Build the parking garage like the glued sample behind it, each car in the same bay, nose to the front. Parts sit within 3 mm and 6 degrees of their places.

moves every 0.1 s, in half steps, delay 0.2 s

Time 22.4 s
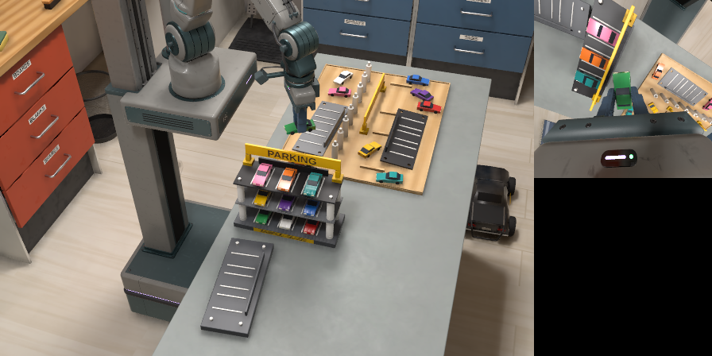C543 R504743548501600500482500598028e456641609

R428528396500524500500
R431540399500524500500
R434556405500524500500
R438568412499522501500
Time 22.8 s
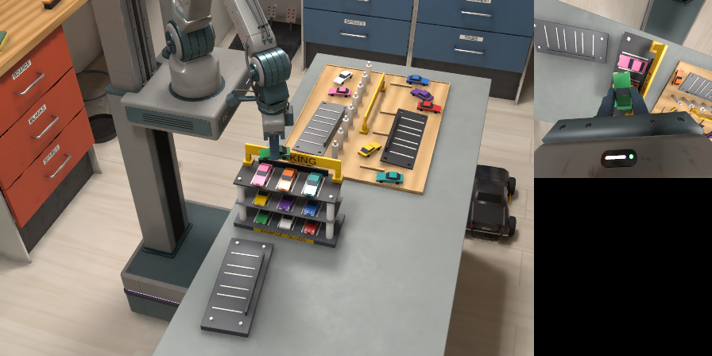C543 R491747530501600500497500600028e456645600

R444582420497520500500
R448592427497518500500
R457604438499514499500
R467612451500512500500
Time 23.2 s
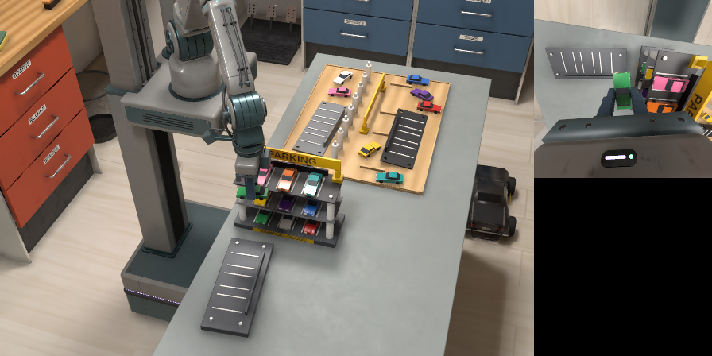C543 R478762512501600500513500599028e457654585

R477616464500510500500
R484610476
R493584487497502500500
R500554497
